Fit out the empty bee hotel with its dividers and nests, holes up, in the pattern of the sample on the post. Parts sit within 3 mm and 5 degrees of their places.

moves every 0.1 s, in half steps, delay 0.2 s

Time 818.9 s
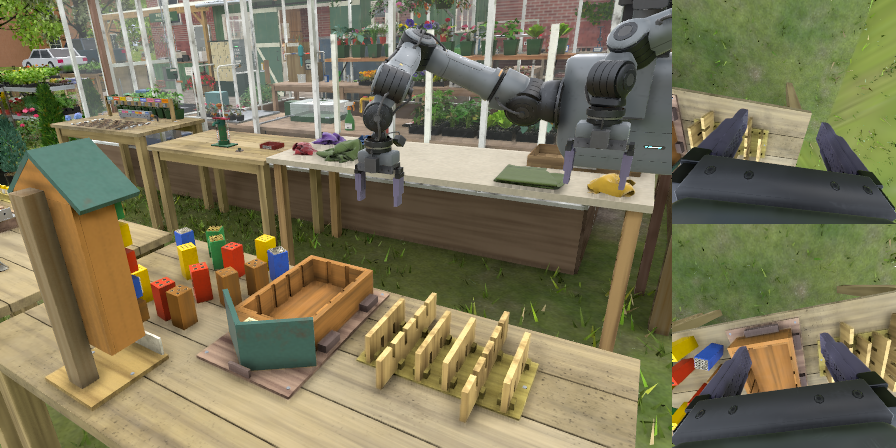C522 R523600532500600500584500445094e554512596 L634581489500600500584500446094e703481466

hold
R500496500 L500496500
R500488500e500488500 L500488500e500488500
R500478500e500476500 L500478500e498476499
R498468499e500466500 L500468500e498466499
R500458500e500460500 L500458500e502460501
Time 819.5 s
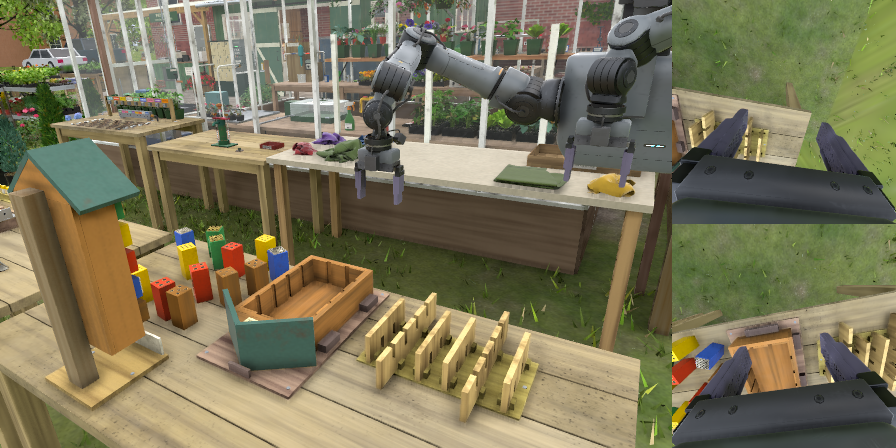C522 R523598532500600500584500446094e554511596 L634578489500600500584500446094e703480466

R500448500e502456501 L500450500e506456502
R500450500e502456501 L500452500e504458501
R500458500e500460500 L500458500e500460500
R500462500e500460500 L500460500e500460500
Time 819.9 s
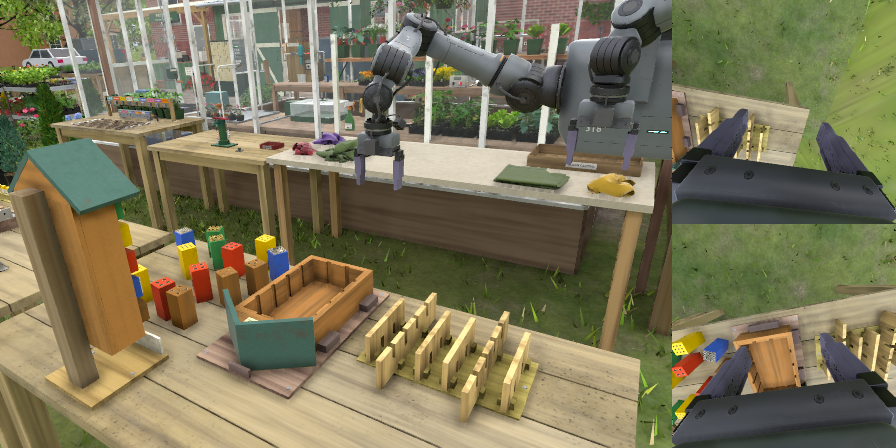C522 R523588532500600500584500446094e555502596 L634569489500600500584500446094e703471466

R500462500e500460500 L500460500e500460500
R500462500e500462500 L500462500e498460499
R500462500e500460500 L500462500e498460499
R500460500e500460500 L500462500e500460500
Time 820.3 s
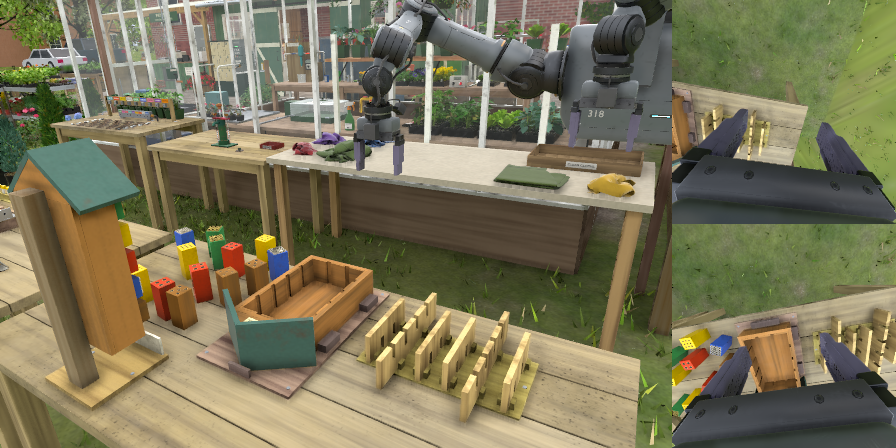C522 R523579532500600500584500446094e555493596 L634559489500600500584500446094e704462466

R500460500e500460500 L500460500e500460500
R500460500e500460500 L500460500e500460500
R500460500e500460500 L500460500e500460500
R500460500e500460500 L500460500e500460500
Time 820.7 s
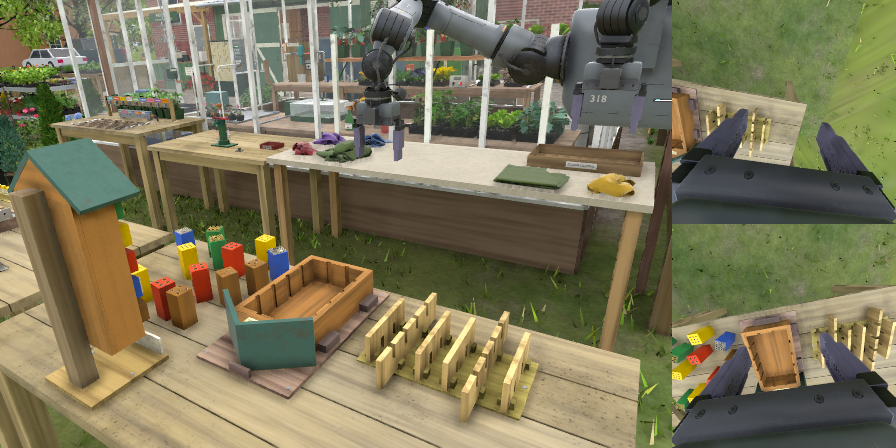C522 R523570532500600500584500445094e555484596 L634550489500600500584500446094e703453466

R500460500e500460500 L500460500e500460500
R500460500e500460500 L498460499e500460500
R500462500e500462500 L500462500e498462499
R500466500e498462499 L500466500e498462499
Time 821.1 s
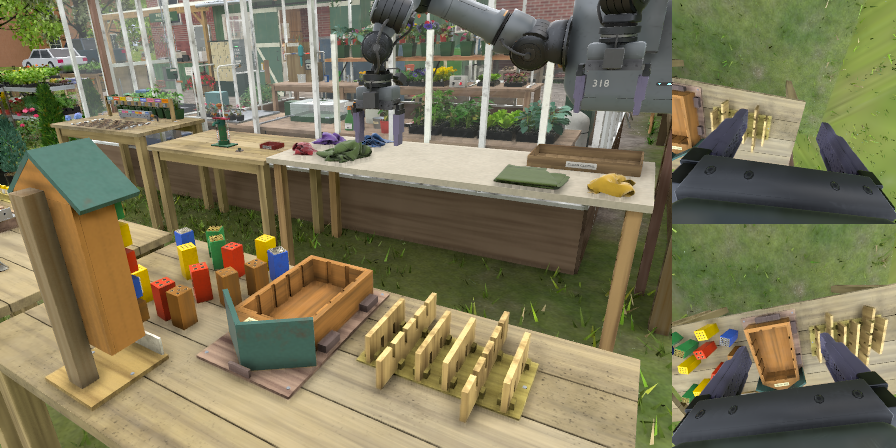C522 R523561532500600500584500446094e555475596 L634541489500600500584500446094e703444466

R500472500e498464499 L500472500e495464496
R500482500e498476499 L500482500e495476496
hold
hold
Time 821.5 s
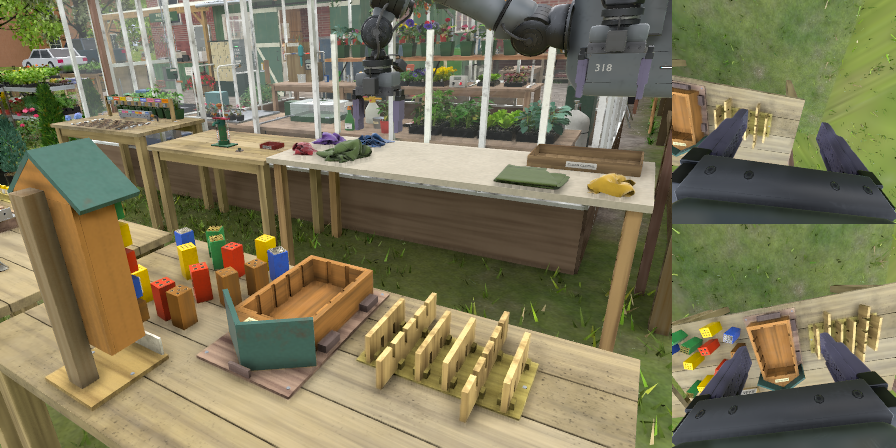C522 R522554532500600500584500445094e554466596 L634534489500600500584500446094e703435466

hold
hold
hold
B500499501
B502494509
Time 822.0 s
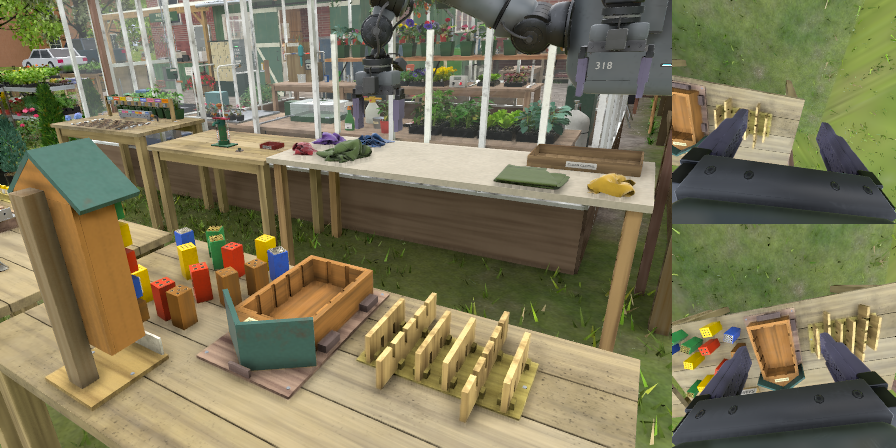C522 R523554532500600500584500445094e554465596 L634534489500600500584500446094e703434466

B506486522
B510477536
B513469548
B516462558
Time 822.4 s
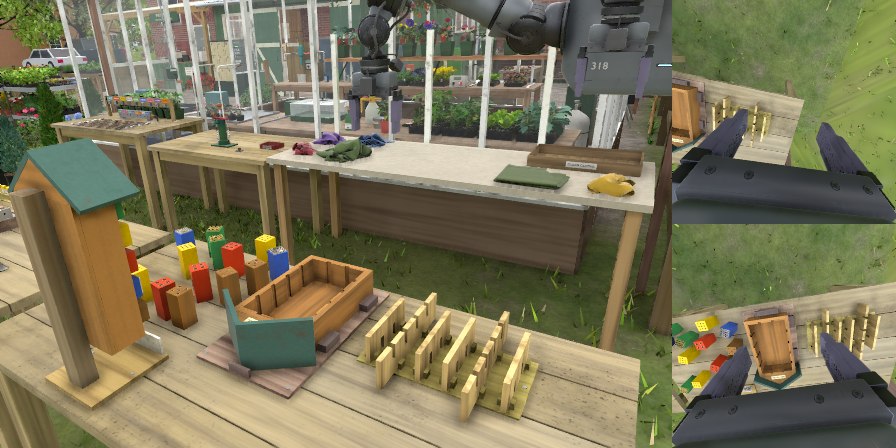C522 R519554525500600500586500449094e550465593 L633534488500600500586500450094e702434467

B518458566
B519456570
B520455571
B520456569
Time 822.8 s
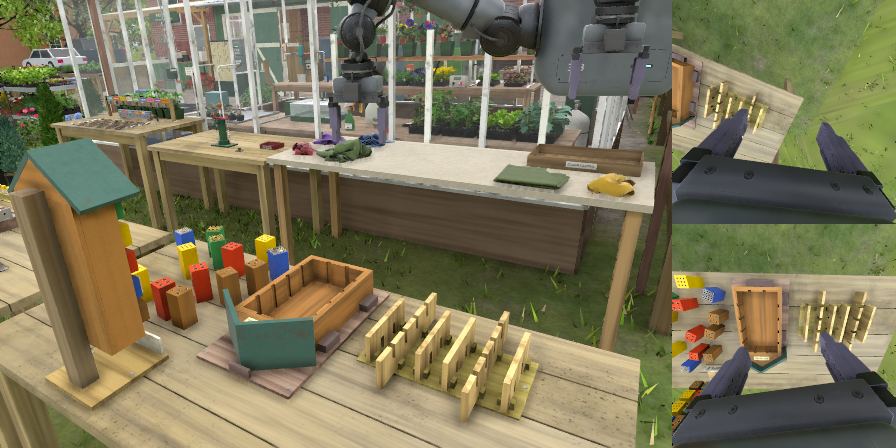C522 R508553497500600500594500466094e527465571 L627534482500600500594500467094e699434473

B518460564
B515466556
B512472545
B509479533
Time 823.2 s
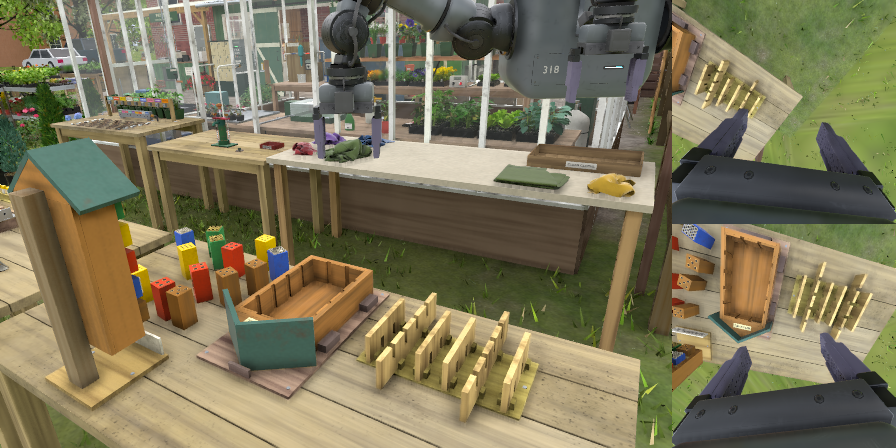C522 R503553464500600500599500487094e506465539 L622534473500600500599500487094e694434480

B505488519
hold
hold
hold
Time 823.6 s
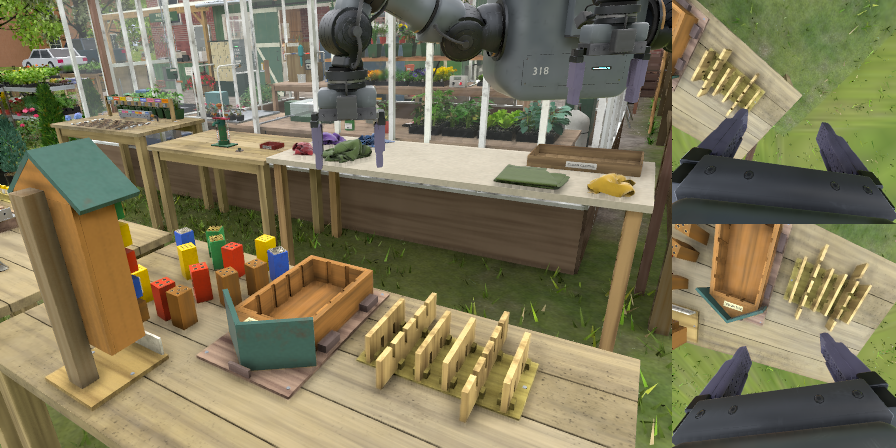C522 R502553450500600500600500495094e498465521 L620534469500600500600500496094e691434484

hold
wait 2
R497500503
R491502505500498500500
R486506508500494500500
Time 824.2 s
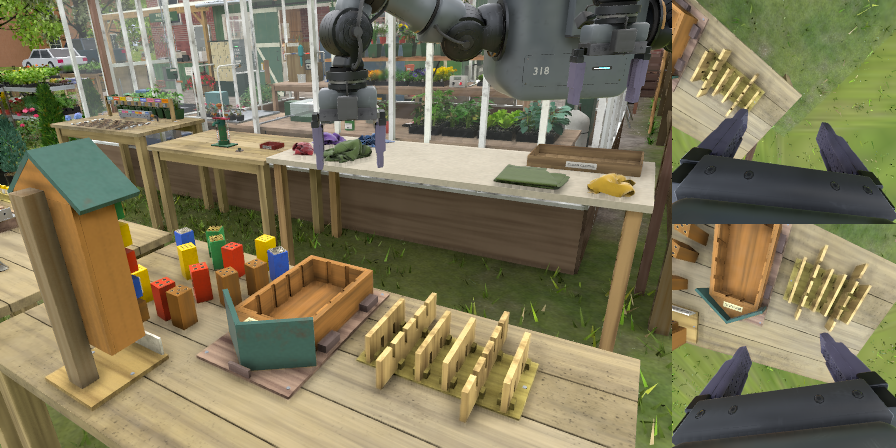C522 R503553450500600500600500495094e498465522 L620534470500600500600500495094e692434484

R480510514499492501500
R474512519499490501500e492506524
R471516525499488501500e492506527
R470520526497486500500e488514531
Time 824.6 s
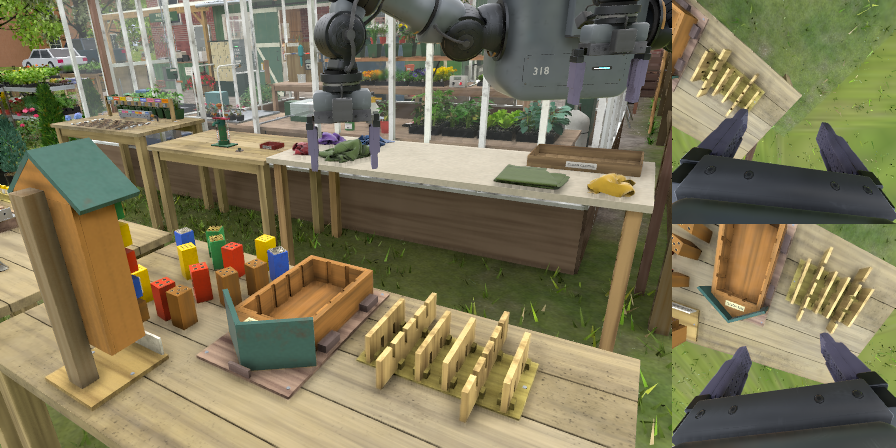C522 R500555452500600500600500499094e496467524 L620534469500600500600500495094e692434484

R471526530499482499500e486518532
R471532533500478500500
R474540536499476499500
R479546536499474499500
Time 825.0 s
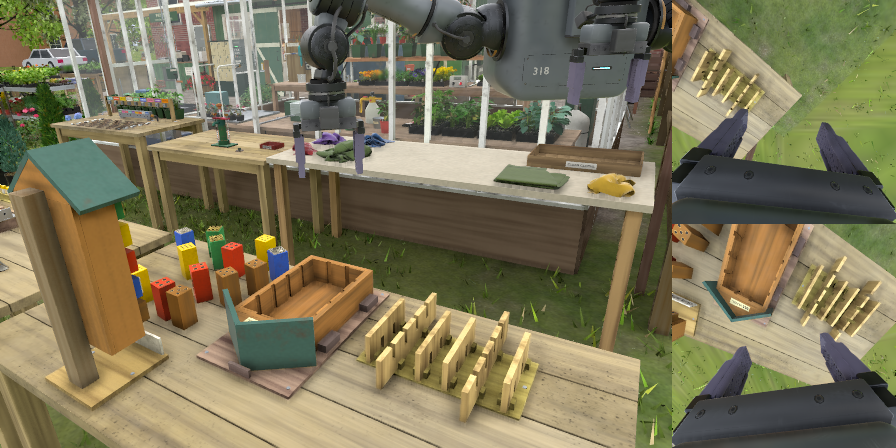C522 R493559458500600498599500510094e494470530 L620534470500600500600500495094e692434484

R486552535499470499500e487536529
R494558531499466496500e485546528
R504564530499462496500e487550524
R514566526499458496500e488550522
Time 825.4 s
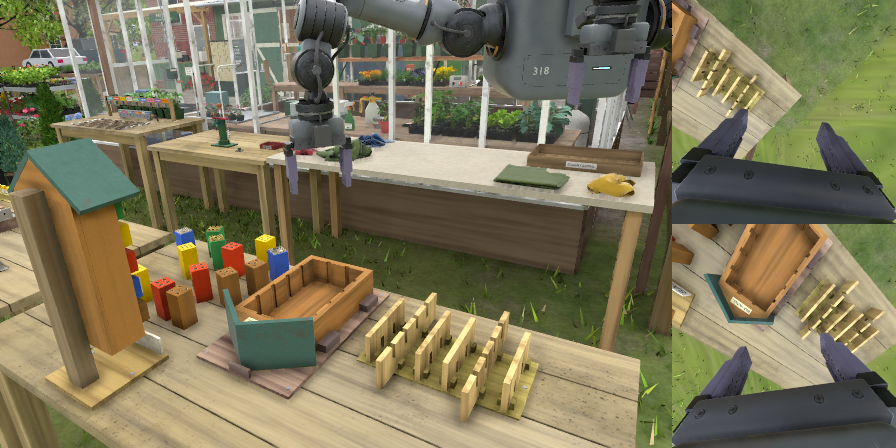C522 R488569466502600497595499531094e491477538 L620534469500600500600500495094e692434484

R525570520497454494500e491552511
R535570514497450494500e491554508
R544570508497448494500e493556498
R550568500496446493500e495552489
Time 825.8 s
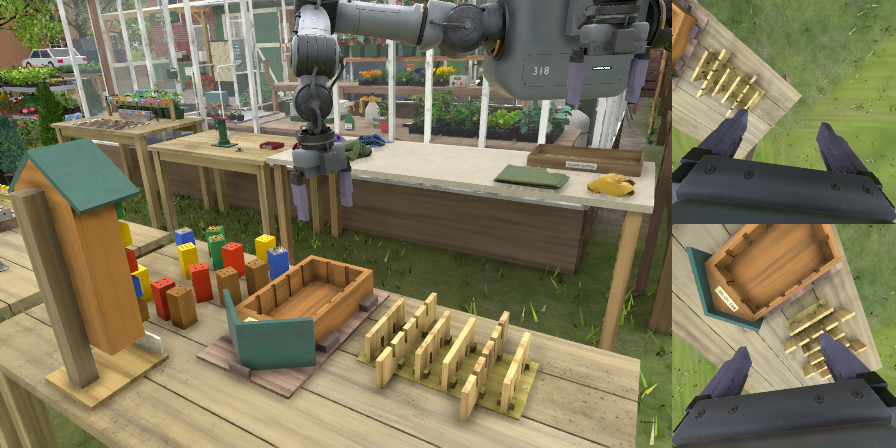C522 R491585472507600497580496560094e488489542 L620534470500600500600500495094e692434484

R555564497494442494500e498550483
R560558493494440497500e499548479
R562552490493440498500e501546472
R561546486493438498500e504542469
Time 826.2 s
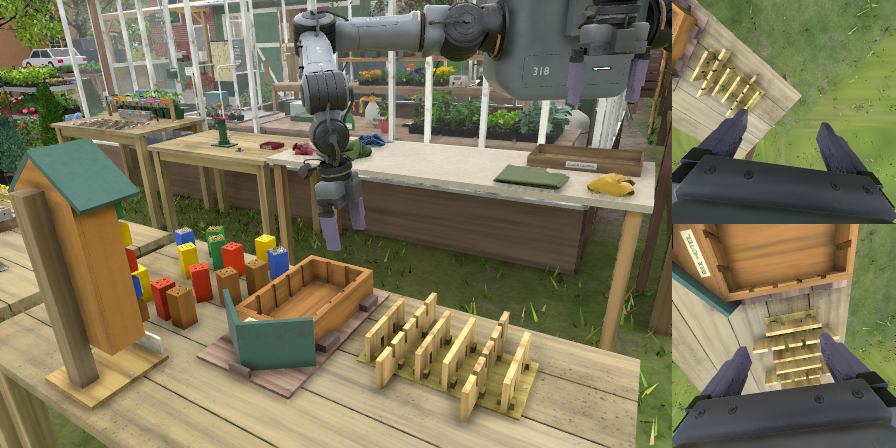C522 R502600472513599499547495588094e487501540 L620534469500600500600500495094e692435484

R560540485494438500500e504530460
R556534483493438501500e505518459
R556530483493434504500e508520454
R548524484494440506500e508512456
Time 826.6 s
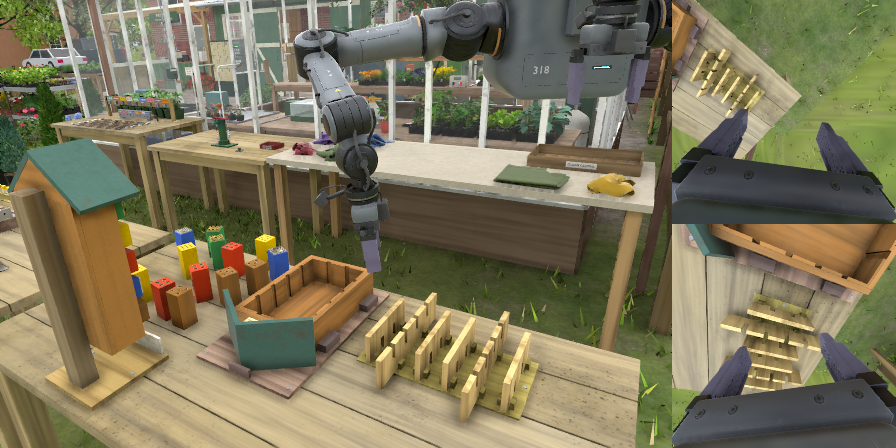C522 R515610470514599501504499600094e488510533 L621534470500600500600500495094e691434483

R537520487494446506500e508506462
R530514485494448506500e509502461
R526512486496452507500e508498465
R519506488496456507500e509498466
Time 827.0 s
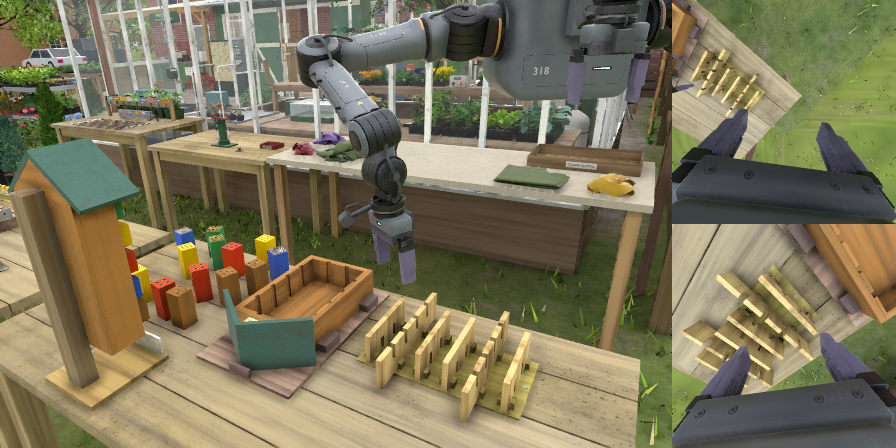C522 R526616466510599501457503590094e490513523 L620534470500600500600500495094e692434484

R514504489498462507500e508496470
R510504490498468507500e508494473
R506502492497472506500e506494480
R503502494497478506500e503496489
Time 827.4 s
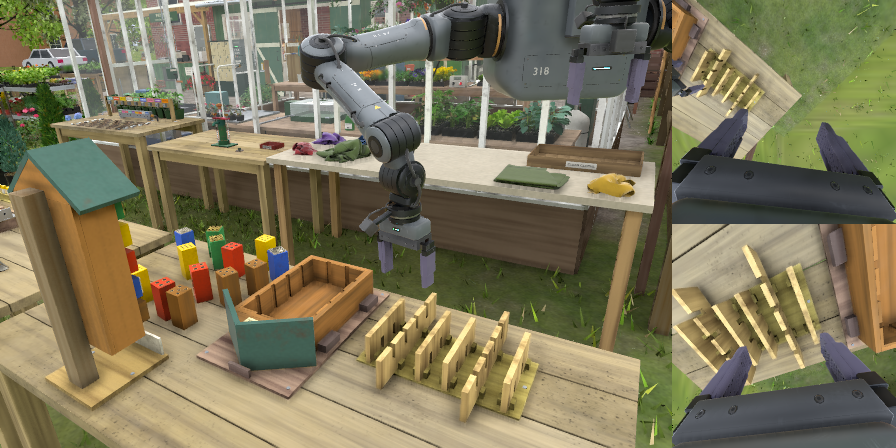C522 R531618463505600501429503570094e492512516 L620534470500600500600500495094e692434484

R503500494498484504500
R503500497500490503500
hold
R500500500500498500500
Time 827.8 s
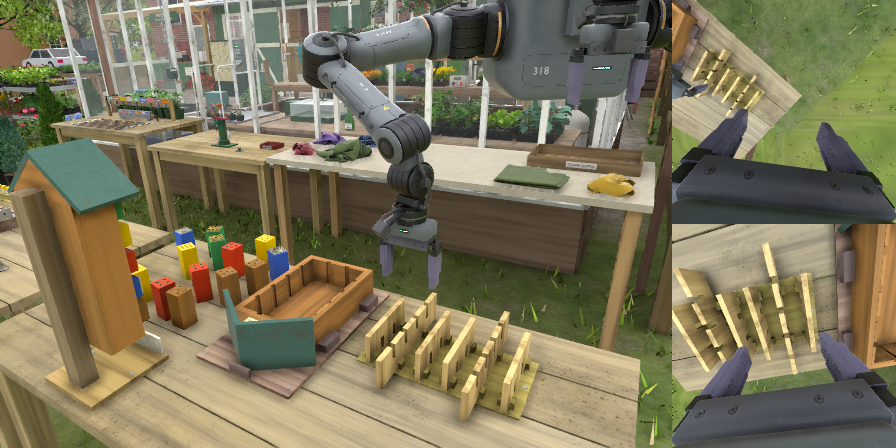C522 R532618462501600500417500556094e493512512 L620534470500600500600500495094e692434484

hold
hold
R499524501500500500460
R499550501500500500460
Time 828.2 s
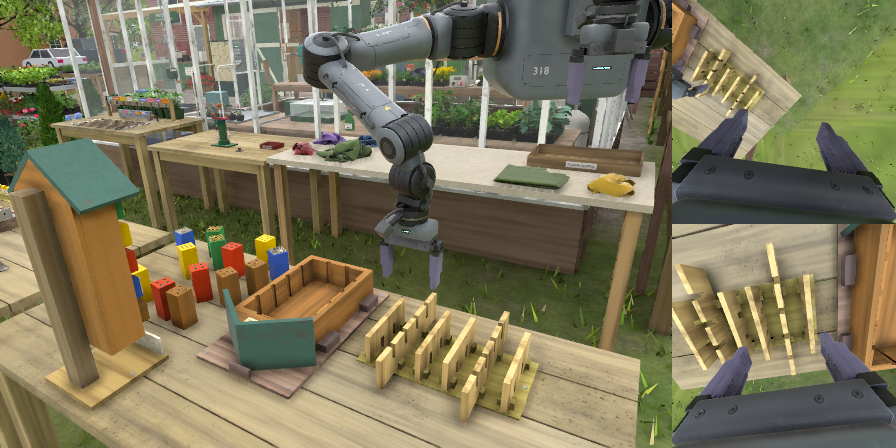C522 R532618461500600500416500554094e493512512 L620534470500600500600500495094e692434484

R501560501500500500460e512518478
R500560500500502500460
R499560499500502500461
R501562501
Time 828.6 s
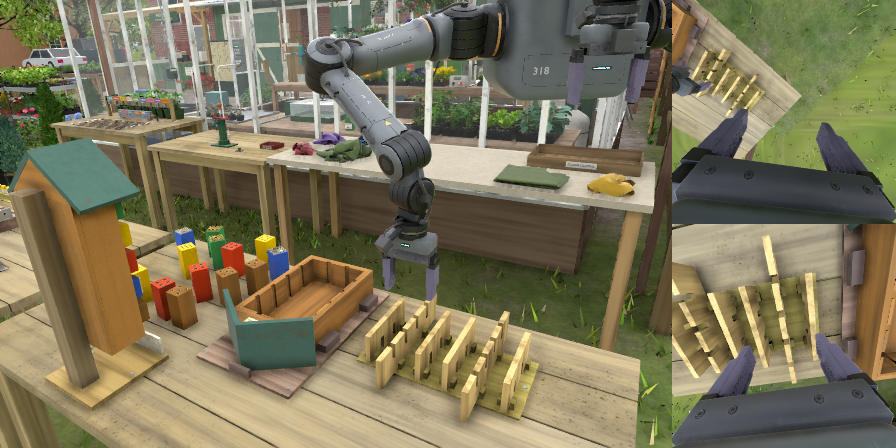C522 R532627462500600500416500554075e495515509 L620534470500600500600500495094e692434484

R500560500
R500560500
R500554500
R500542500
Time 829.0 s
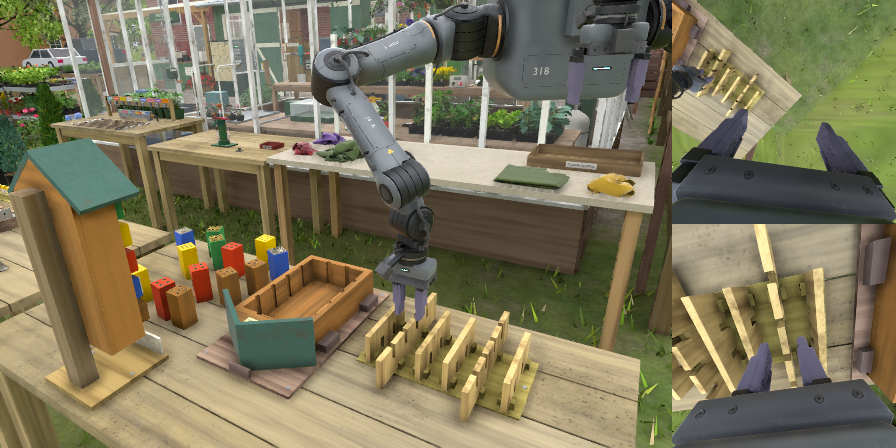C522 R532641461500600501416500555036e498521504 L620534470500600500600500495094e692434484

R500524500
hold
hold
hold
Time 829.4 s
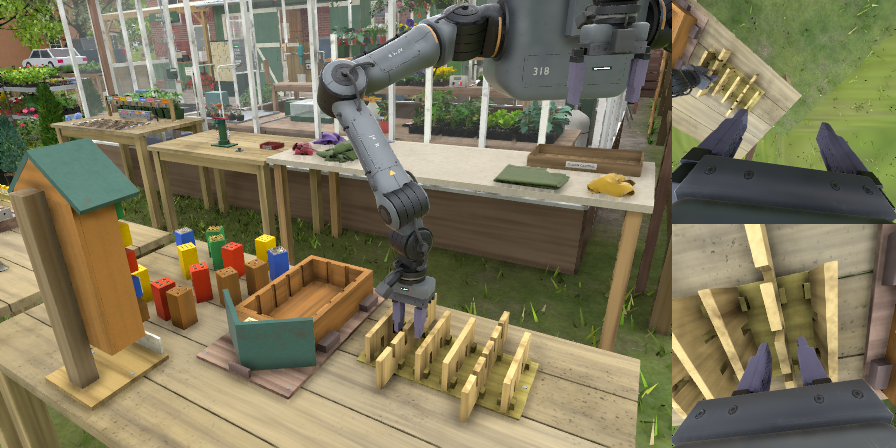C522 R532650462500600501416500555036e501526502 L620534470500600500600500495094e692434484

R500498500500500500464
hold
R500500500
hold
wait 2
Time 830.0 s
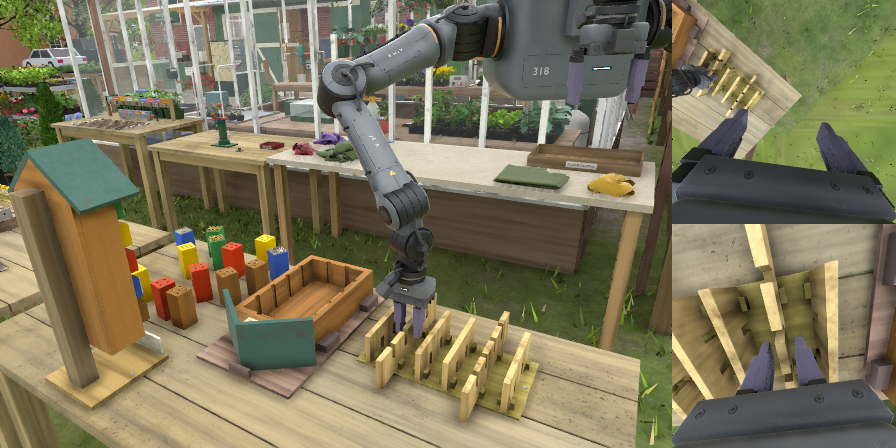C522 R532650462500600500416500555024e501526502 L620534470500600500600500495094e692434484

hold
hold
R500486500
R500464500
R499436499
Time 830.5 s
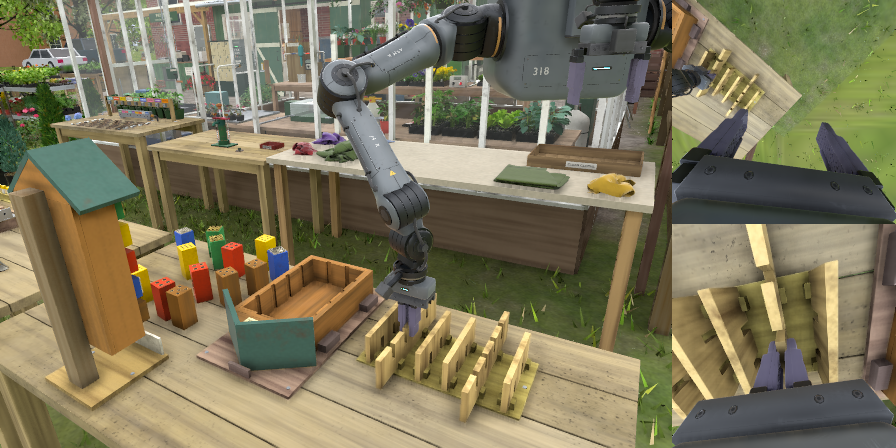C522 R532650462500600500416500555011e501526502 L620534470500600500600500495094e692434484

R500414500e475452523
R491402503
R478402512500500500500
R460416527
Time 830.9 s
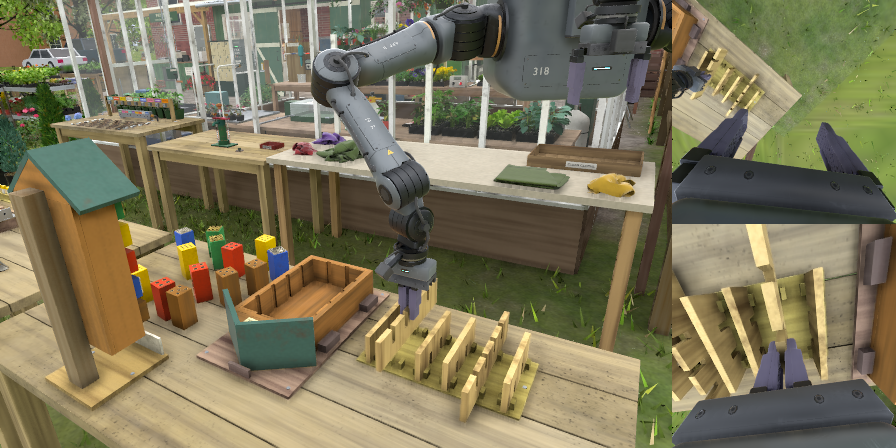C522 R532637462500600500416500555011e497519506 L620534470500600500600500495094e692434484

R440436541
R424456548
R415474553
R412488556
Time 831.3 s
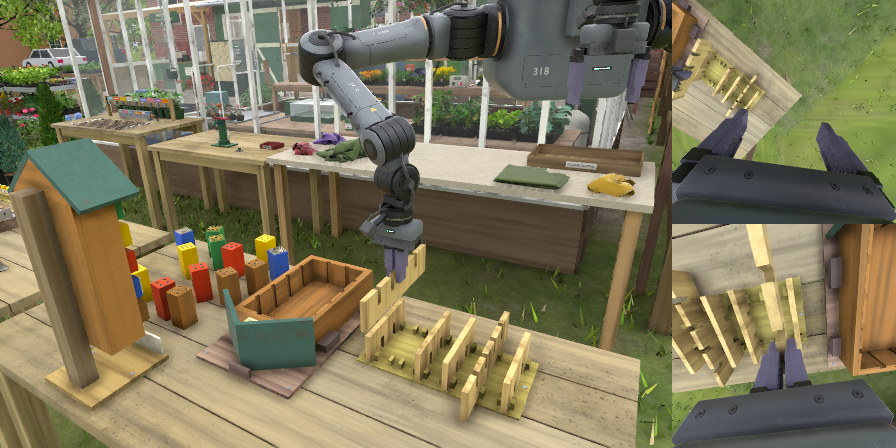C522 R523618467500600500416500555011e490510520 L620534469500600500600500495094e692434484

R412498556
R412506556
R412512556
R412518556
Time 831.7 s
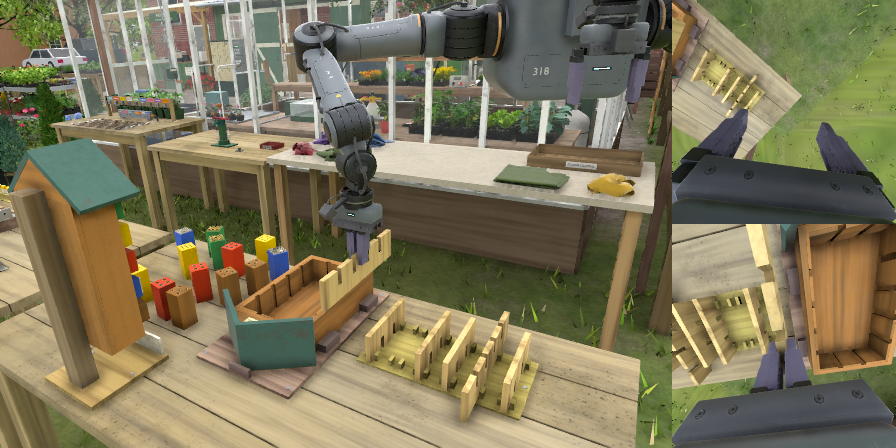C522 R504615479500600500416500555011e487506539 L620534470500600500600500495094e692434484

R412522556
R417526555
R421532550e501502518 Le499500499
R434534544
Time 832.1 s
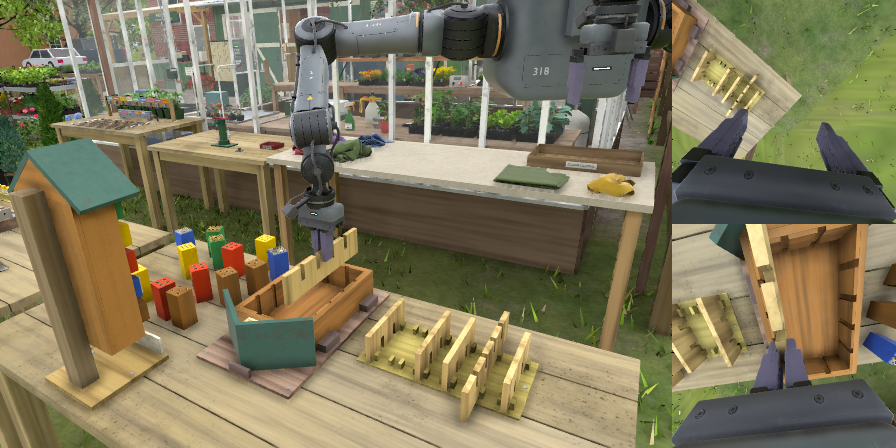C522 R484619492500600500416500555011e487503550 L620534470500600500600500495094e692434484

R455532529
R476524515
R491510505
hold
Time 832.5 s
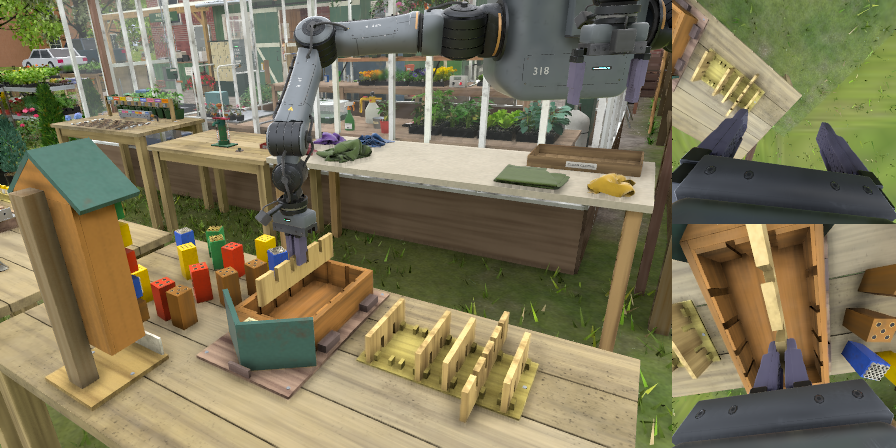C522 R470626501500600500416500555011e488504551 L620534470500600500600500495094e692434483

hold
hold
R500506500
R500514500500498500500
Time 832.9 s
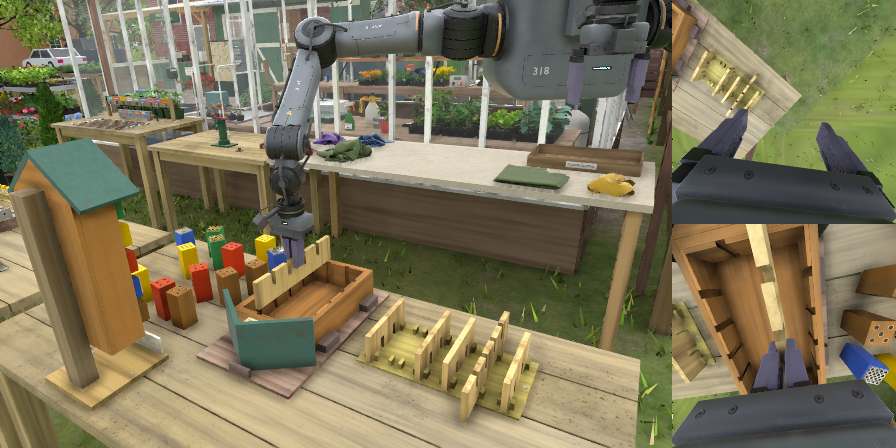C522 R469627502500600500416500555011e488504550 L620534470500600500600500495094e692434483

R500518500
R500518500
R500520500
R500522500
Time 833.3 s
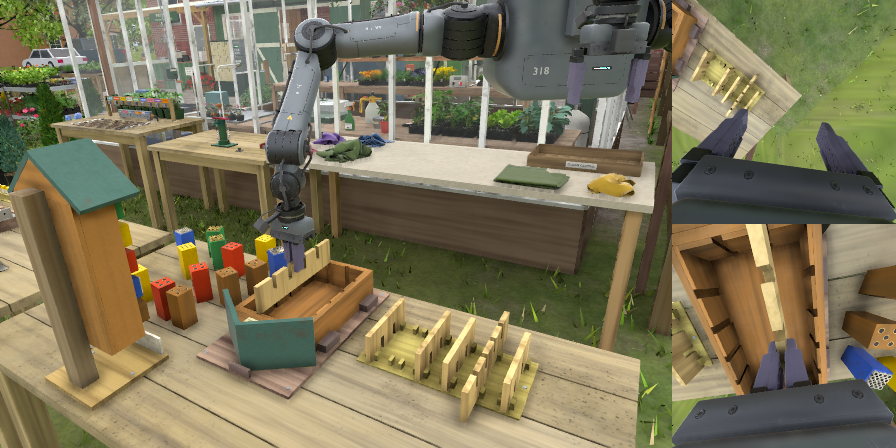C522 R469631502500600500416500554011e487505548 L620534470500600500600500495094e692434483

R499522499
R500522500
R500524500
R500524500
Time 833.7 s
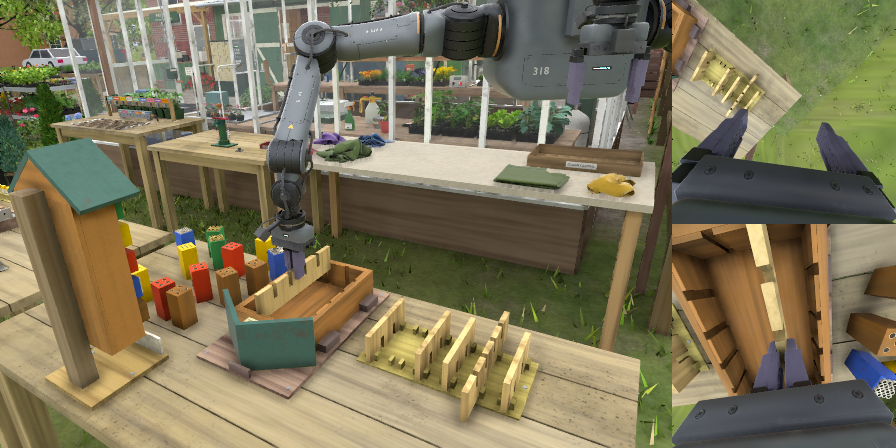C522 R469636502500600500416500554011e487506544 L620534470500600500600500495094e692434483

R500524500
R500524500
R500524500
R500522500
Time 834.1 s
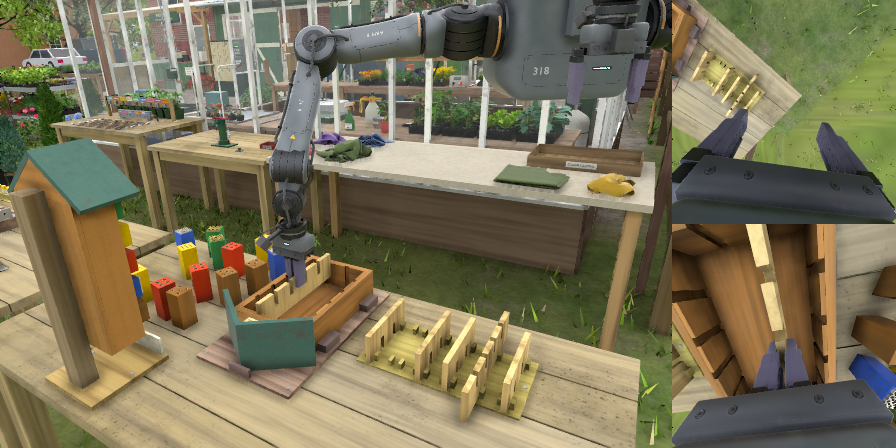C522 R469641502500600500416500554011e487508540 L620534470500600500600500495094e692434483

R500520500
R500518500
R500510500
hold
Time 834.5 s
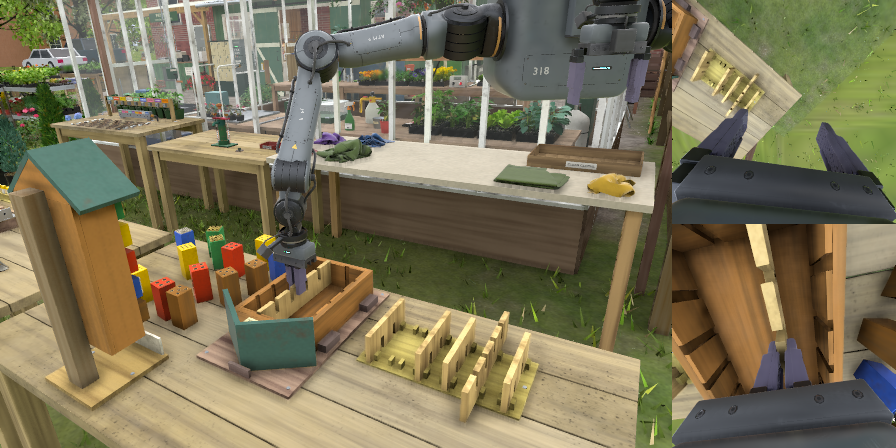C522 R469646502500600500416500554011e488511536 L620534470500600500600500495094e692434483

R500502500
hold
R500502500499500501526
hold
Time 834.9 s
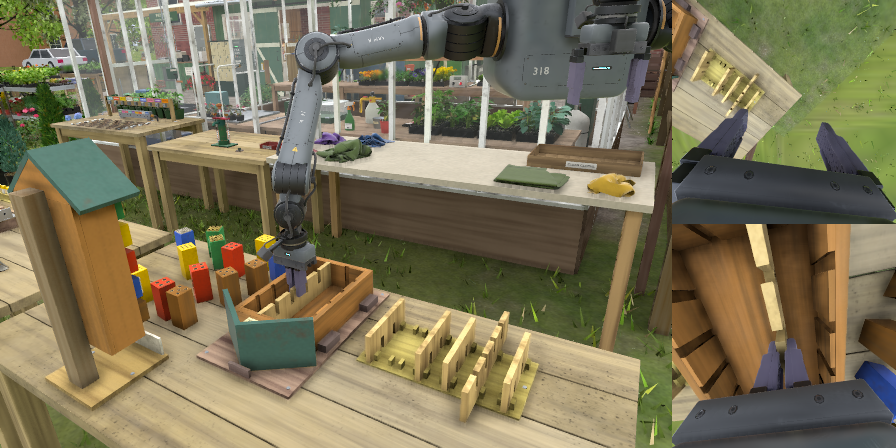C522 R469647502500600500416500554011e488512535 L620534470500600500600500495094e692434483

hold
hold
R500498500500500500500
hold
